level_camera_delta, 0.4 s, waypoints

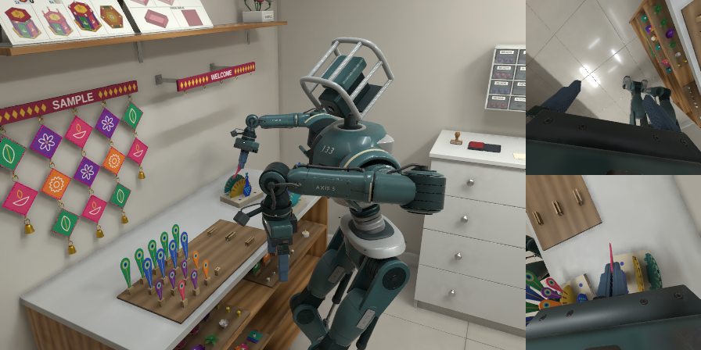R -121 670 1796, -29 91 -31, -76 -2 65, 1. L 16 551 832, 0 100 0, -19 0 98, 110. Base. Camera 1632, -1 37 93, 100 3 0

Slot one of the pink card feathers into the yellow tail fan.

R552547630491503506499 L500500500 B500500500
